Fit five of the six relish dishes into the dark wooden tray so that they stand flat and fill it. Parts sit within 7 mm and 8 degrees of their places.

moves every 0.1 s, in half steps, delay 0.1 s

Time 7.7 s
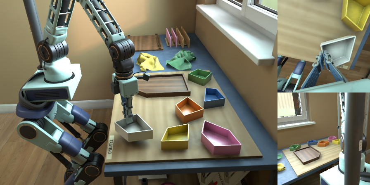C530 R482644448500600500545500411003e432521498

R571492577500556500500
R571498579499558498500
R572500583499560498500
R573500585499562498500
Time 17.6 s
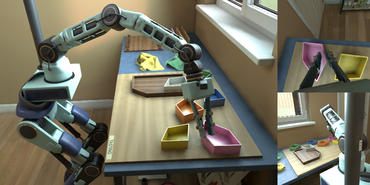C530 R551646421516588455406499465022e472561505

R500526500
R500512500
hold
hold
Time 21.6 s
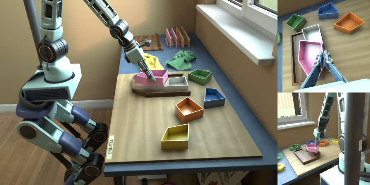C530 R507637515548588501500501400003e414510520

hold
R500502500
R500504500502498501500
R500508500
R502508499
R500510500502500499500
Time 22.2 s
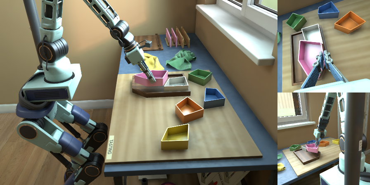C530 R507638515547588502501502400003e415510519

R498510501
R500510500
R501510502
R501510502
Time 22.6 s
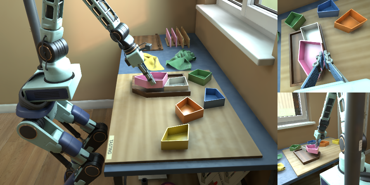C530 R507640515547588503501502400003e417511517

R501508502
R500508500
R500510500
R500510500
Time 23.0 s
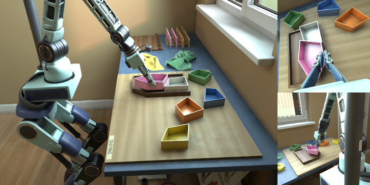C530 R507643515547588503501502400003e419511516

R501510502
R501508502
R501510502
R500510500
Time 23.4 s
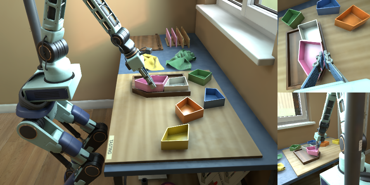C530 R507645515547588503501502400003e422512515

R499510498
R499508496
R499508496
R499510498
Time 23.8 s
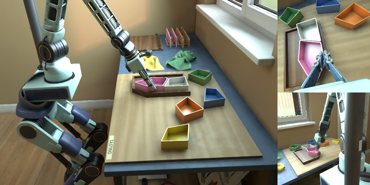C530 R507648514547588502501502400003e424513513

R500510500
R500498500
hold
hold
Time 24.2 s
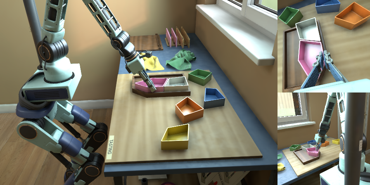C530 R507649514547588503501502400003e424514512

hold
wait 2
R500500500500500500516
hold
hold
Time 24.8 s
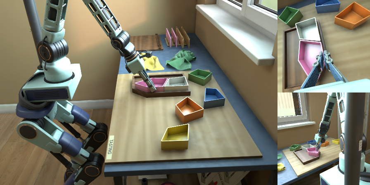C530 R507649514547588502501502400005e424514512

hold
hold
hold
R500490500
R500478500
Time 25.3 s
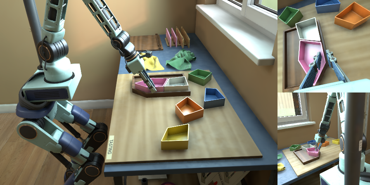C530 R507649514547588503501502400022e424514512

R500462494
R502454485499498502500
R508464462500496506500
R515482437500494513500
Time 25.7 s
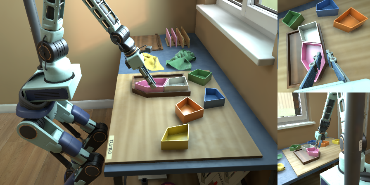C530 R507641513547588503502502400022e418511516

R522496410499494517500
R524502397497492520500
R525504386498490521500
R524506384496490522500
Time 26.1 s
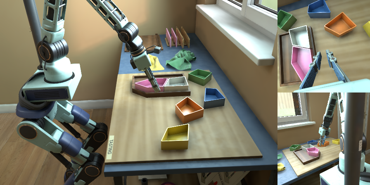C530 R511639495536593504507502400022e423514510

R524506384495492520500
R524504391495492520500
R524504389495492520500
R525504386493490519500
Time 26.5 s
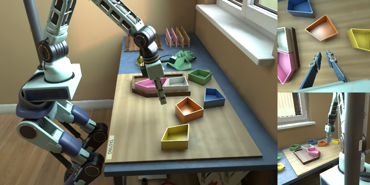C530 R517640471520598505514502401022e436523499

R526504388493490519500
R525502399495492518500
R521504415496494514500
R514504435495496510500
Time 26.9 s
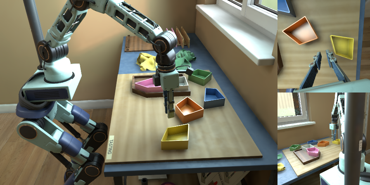C530 R522641447504600502521501402022e449538488

R510502464
R506502486498498501500
hold
R502500499
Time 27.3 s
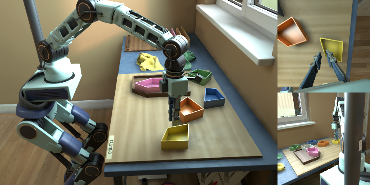C530 R524642438499600501523501403022e454546484

hold
hold
hold
R501504502
R501510502
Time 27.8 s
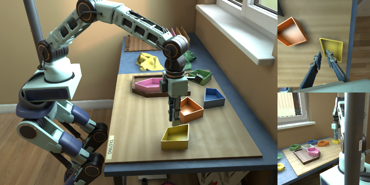C530 R524642438500600500523500403022e454546484

R501522502
R500532500
R500538500
R500536500
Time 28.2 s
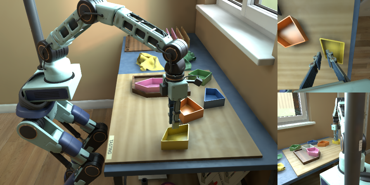C530 R524647438500600500523500403022e454547483

R500526500
R500514500
hold
hold
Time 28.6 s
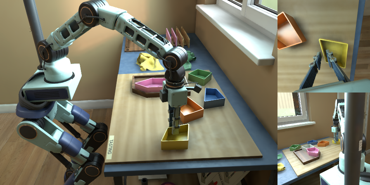C530 R524652438500600500523500403022e455549483

hold
R500500500500500500478
hold
hold
hold
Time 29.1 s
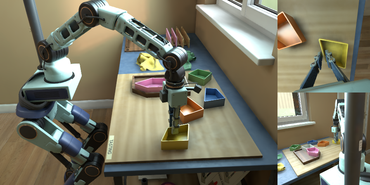C530 R524652438500600500523500403009e455549483

hold
hold
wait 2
R501490502
R499478504500498500500
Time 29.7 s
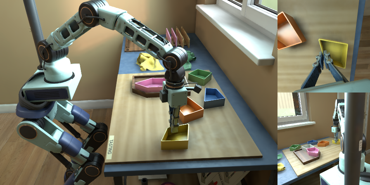C530 R524652438500600500523500403003e455549483

R497450520500492500500
R494428537498482501500
R489426568498468501500
R485442590498458501500
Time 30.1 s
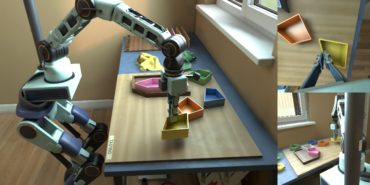C530 R523641444500600500533500406003e453543486

R483466607500450500500
R482486616501446502500
R482500616501446502500
R482500618500444500500
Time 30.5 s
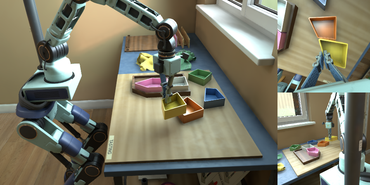C530 R520635468500600500566500425003e445530496

R481500614500444500500
R482500616500446500500
R482502616500446500500
R482500616500446500500
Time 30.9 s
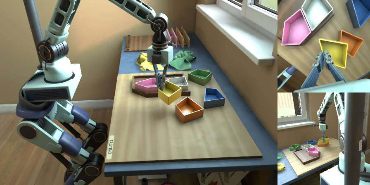C530 R516635493501600499591499458003e439523505

R481500614500446500500
R482502616500446500500
R482502616500444500500
R482500616500446500500
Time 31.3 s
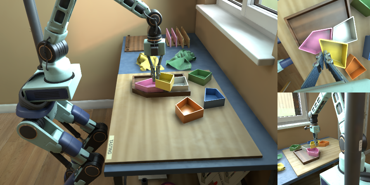C530 R511636518501600499600499499003e436519512

R483500611502448499500
R484500603502452501500
R487500577502464501500
R492500550502476499500
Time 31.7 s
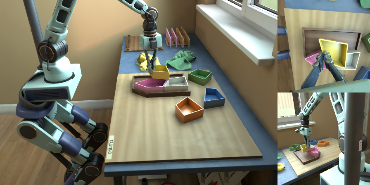C530 R508636541500600500594500535003e436518518

R495500524502488499500
R498500509500496500500
R500500500
hold
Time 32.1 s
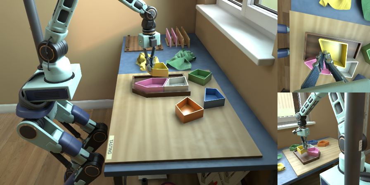C530 R507636546500600500590500543003e437519519

hold
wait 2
R500502500501500498500
R497504503
R495506504502500499500
